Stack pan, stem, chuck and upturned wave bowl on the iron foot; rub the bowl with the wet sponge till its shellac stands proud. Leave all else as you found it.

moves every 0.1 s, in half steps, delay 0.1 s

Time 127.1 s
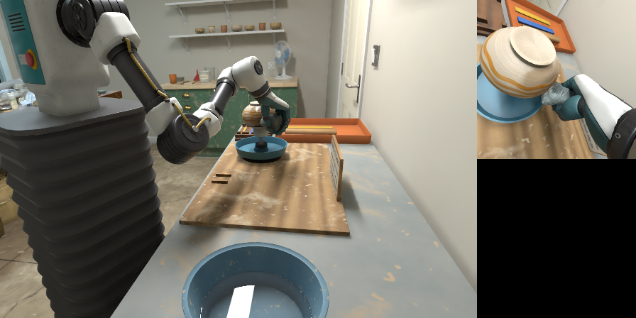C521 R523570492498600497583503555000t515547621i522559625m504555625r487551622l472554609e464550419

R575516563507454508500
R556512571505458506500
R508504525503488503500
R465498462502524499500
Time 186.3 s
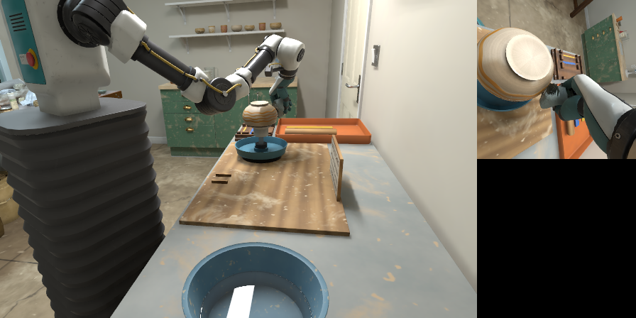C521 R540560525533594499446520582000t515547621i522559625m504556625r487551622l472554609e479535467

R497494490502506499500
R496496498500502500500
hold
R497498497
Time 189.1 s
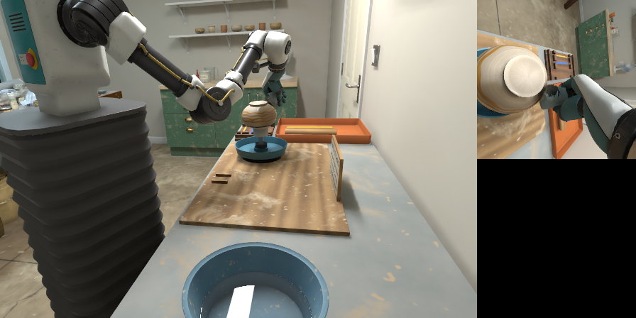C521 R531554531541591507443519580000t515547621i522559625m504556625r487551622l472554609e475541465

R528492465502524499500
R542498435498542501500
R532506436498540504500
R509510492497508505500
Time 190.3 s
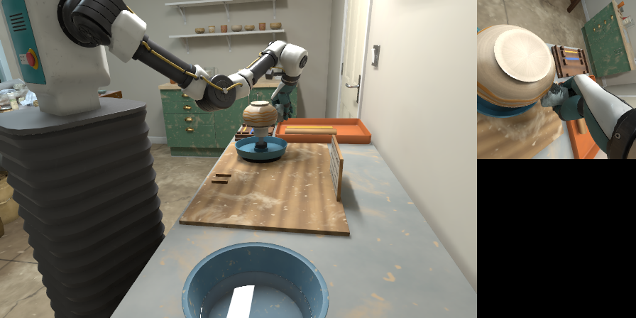C521 R540568524521597489452521585000t515547621i522559625m504556625r487551622l472554609e480533470

R475520548492476509500
R444506582495456507500
R429502568495454504500
R475502516498484501500
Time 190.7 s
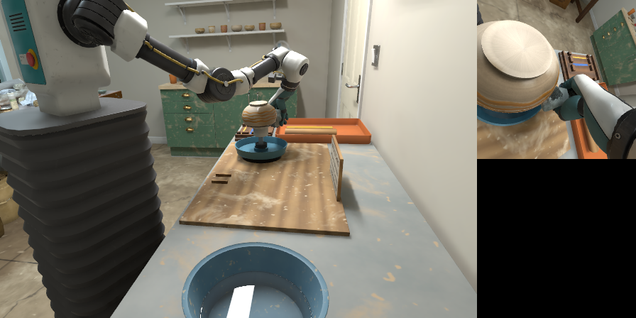C521 R534573532516598487437521575000t515547621i522559625m504556625r487551622l472554609e479528478

R534500466500522500500
R556498423500544500500
R538498415500542500500
R508496475502510499500
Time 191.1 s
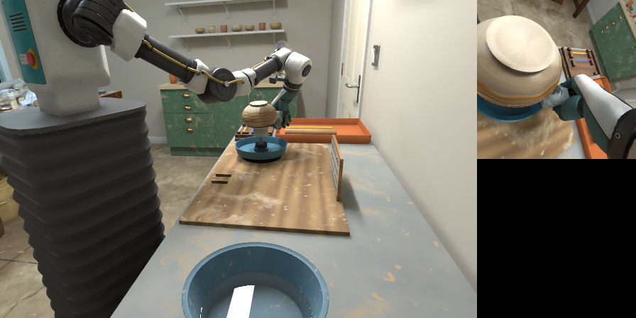C521 R539574524513598483448521583000t515547621i522559625m504556625r487551622l472554609e480529475

R479492549503474497500
R448484587503456495500
R433478576503454495500
R477478522505484493500
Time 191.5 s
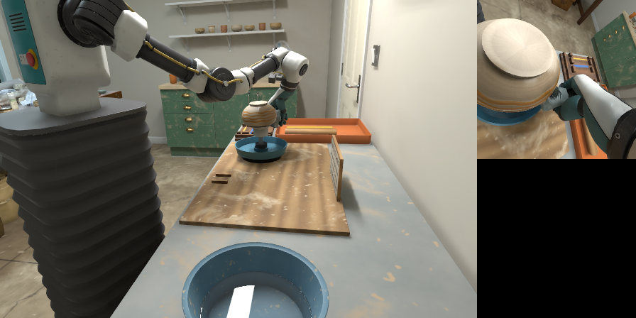C521 R532572534518598489432521570000t515547621i522559625m504556625r487551622l472554609e477528481

R541480468508522491500
R564480424509542489500
R546474416509542489500
R505464475509512489500
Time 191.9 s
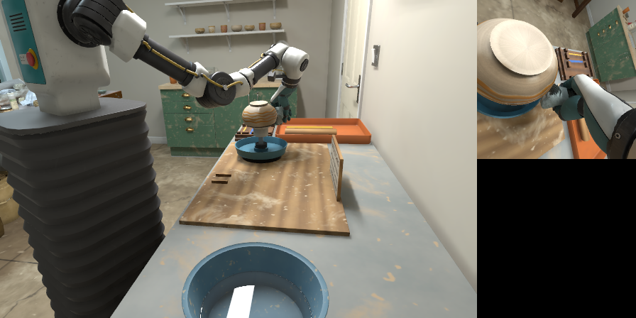C521 R540569525523597490447521582000t515547621i522559625m504556625r487551622l472554609e480531473

R469456553508474488500
R438454582510456487500
R426458564508458488500
R444474530506470492500
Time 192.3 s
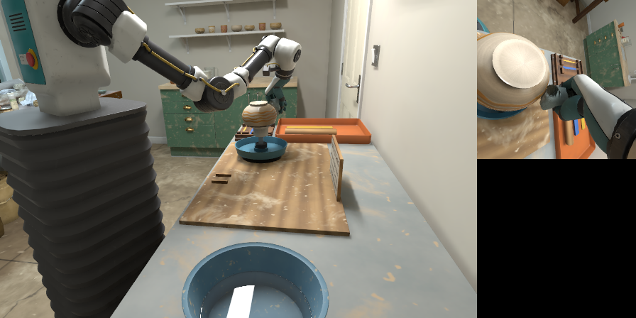C521 R534561534532595501436520574000t515547621i522559625m504556625r487551622l472554609e478534472

R470488508503484497500
hold
R496498498
hold
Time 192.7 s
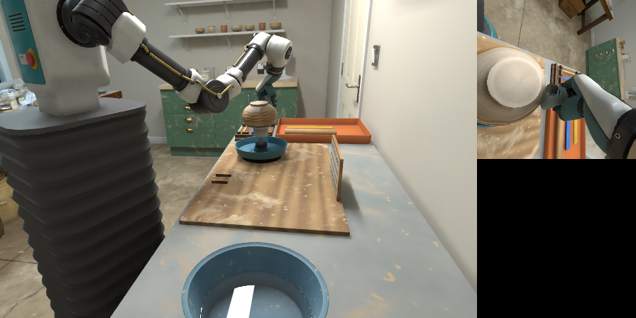C521 R528559536533594507429520568000t515547621i522559625m504556625r487551622l472554609e474536474

hold
hold
hold
R497496500
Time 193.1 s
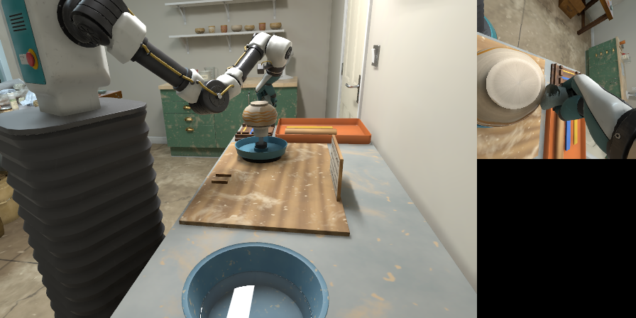C521 R528559537533594506429520568000t515547621i522559625m504556625r487551622l472554609e474536474

R497496500
hold
hold
R528484468505528496500
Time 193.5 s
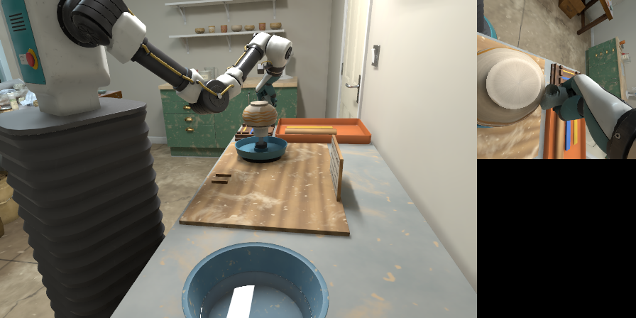C521 R528559537533594506429520568000t515547621i522559625m504556625r487551622l472554609e474536474

R556474436508554491500
R552476416509556489500
R523484425507540489500
R491484484505502490500
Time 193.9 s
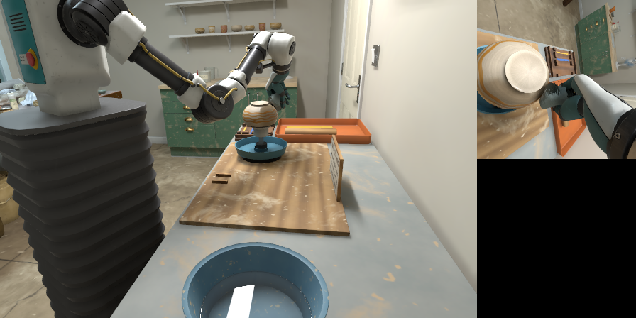C521 R537555524539592500456519588000t515547621i522559625m504556625r487551622l472554609e478539462

R465484546505466493500i498482493
R447490567502448496500
R442498552500452497500
R485498513498486501500
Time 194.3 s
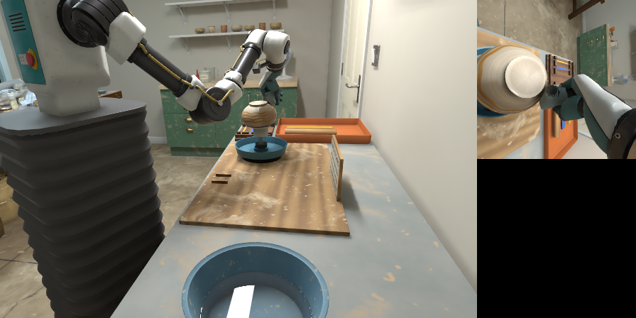C521 R529553532542590513435520574000t515547621i523559625m504556625r487551622l472554609e475541465

R533498474498522504500
R554504443498542504500t503520490
R543512439497538505500
R511508491495506504500
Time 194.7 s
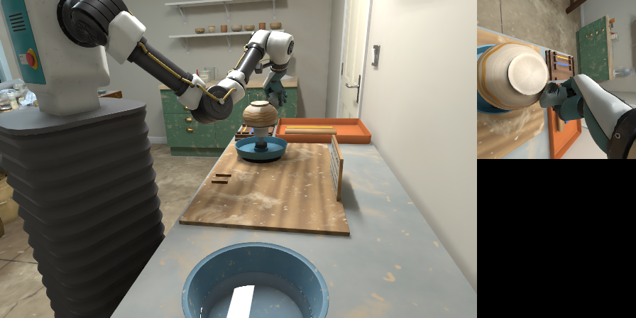C521 R536554525540591504449519584000t515547621i523559625m504556625r487551622l472554609e477540461

R476500552497470503500
R442496571500452500500
R434494552500456497500
R477488507502488496500
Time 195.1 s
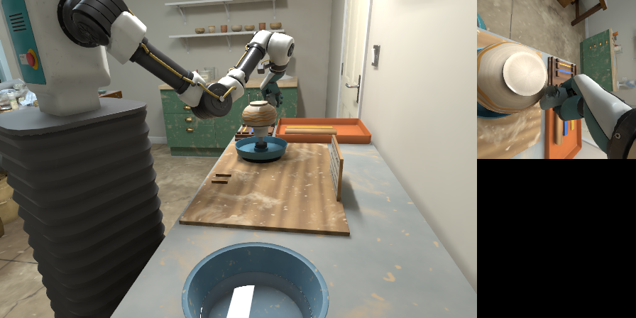C521 R530556533538592510433519572000t515547621i523559625m504556625r487551622l472554609e476538467

R533484464505524496500
R549488434506542495500
R533494434506540495500
R498492486505506496500
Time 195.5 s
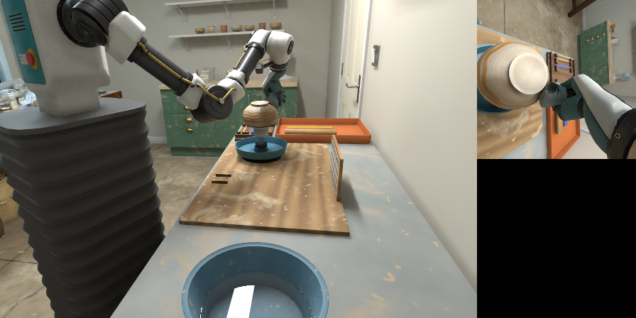C521 R535554526542591506446519582000t515547621i523559625m504556625r487551622l472554609e477539461

R470490542502470499500
R446496562497454500500
R442504549496458501500
R490508516494488505500
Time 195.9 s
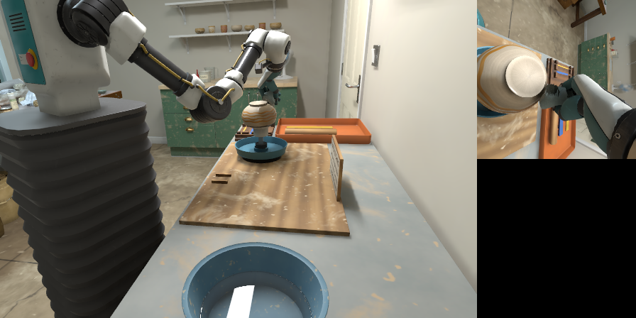C521 R528554534540590515429520568000t515547621i523559625m504556625r487551622l472554609e475540467

R547510481494524508500
R571522447491542511500
R557534441489540512500
R522540489488510513500
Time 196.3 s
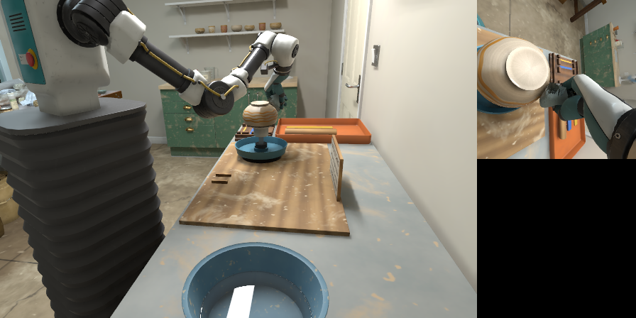C521 R539559526534594501444520581000t515547621i523559625m504556625r487551622l472554609e479536464

R485538550486478515500
R446534575485458513500
R417534563485452513500
R454532521486476512500
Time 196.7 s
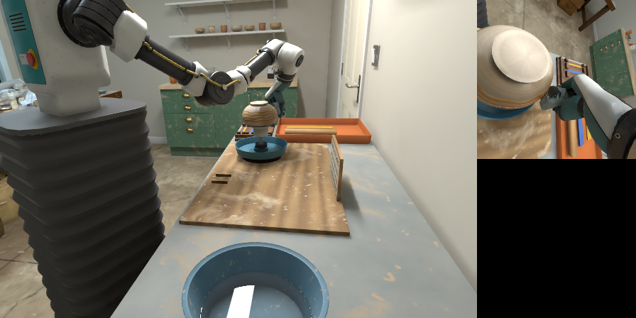C521 R530568537524597497425520563000t515547621i523559625m504556625r487551622l472554609e476530480

R526526475489516509500
R563518435492540507500
R555512416495546504500
R517506459497520503500
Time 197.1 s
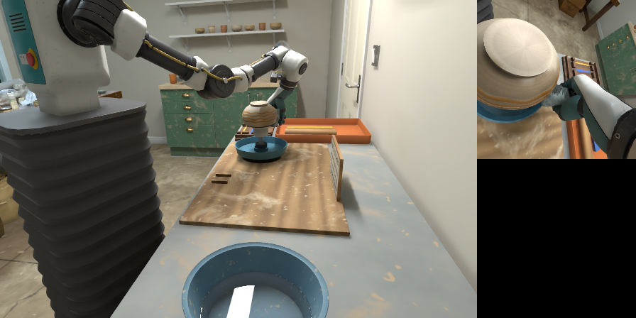C521 R537573529518598488434521573000t515547621i523559625m504556625r487551622l472554609e479526480

R478500532500480500500
R441492572500458500500
R421488565500454500500
R461492523502480499500
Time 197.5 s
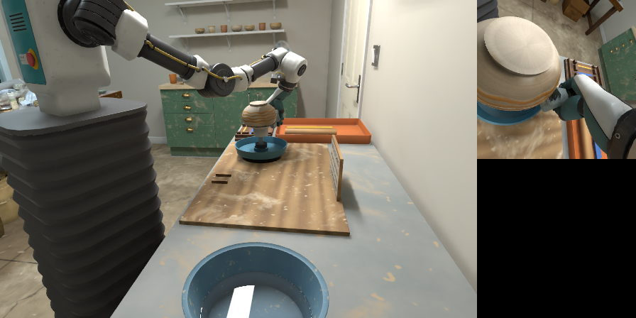C521 R531573534518598489425521563000t515547621i523559625m504556625r487551622l472554609e479525482

R530496480503514497500
R567494443503538497500
R561488424505544496500
R523484465508520493500
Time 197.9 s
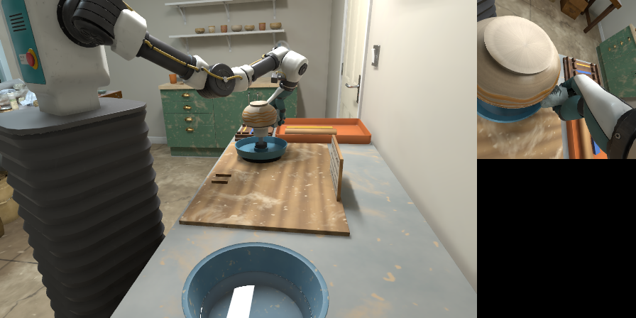C521 R538573527518598489436521574000t515547621i523559625m504556625r487551622l472554609e481528476

R480478535508482491500
R439470576508460491500
R417462566509458489500
R457460524511482491500
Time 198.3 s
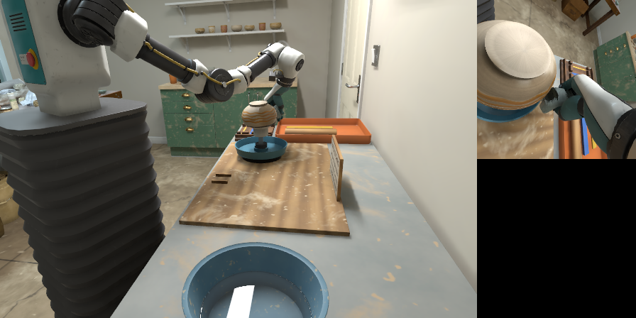C521 R532568536525597497426521563000t515547621i523559625m504556625r487551622l472554609e478529479

R528462481512512492500
R567464443512534490500
R557468425512540490500
R529476438509530492500
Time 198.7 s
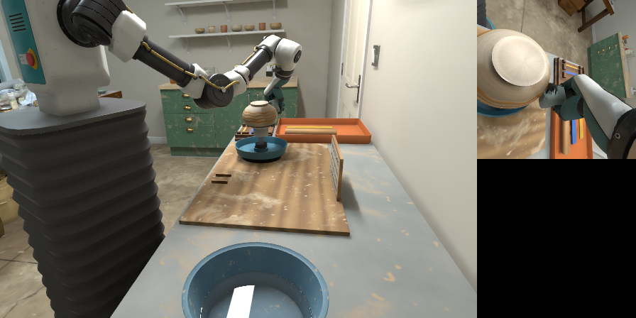C521 R537561531532595503434521572000t515547621i523559625m504556625r487551622l472554609e478532474

R507488468505516496500
hold
R496498498
hold
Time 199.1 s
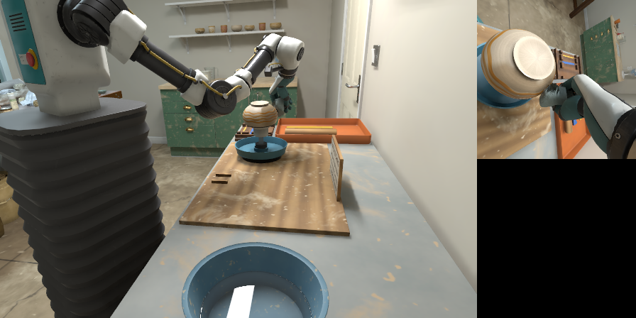C521 R539559525535594502443520580000t515547621i523559625m504556625r487551622l472554609e480536463

R499496496500500500500
hold
hold
R468514525494480505500
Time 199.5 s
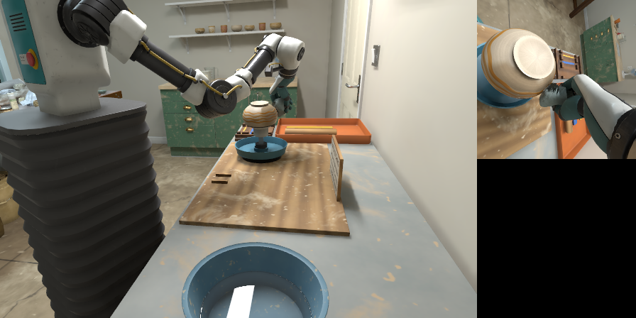C521 R540559525534594502443520580000t515547621i523559625m504556625r487551622l472554609e480536463

R447528546489466509500
R461520534492486509500
R490506501495516504500
R510498478498534501500
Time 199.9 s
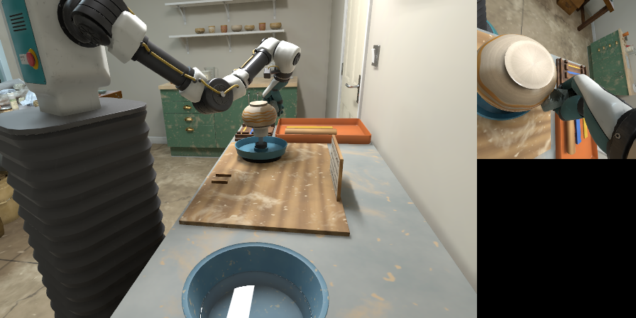C521 R533564531529596500434520572000t515547621i523559625m504556625r487551622l472554609e477535471

R514496470498540501500
R513496466498546504500
R510496465498550504500
R507496462498552504500
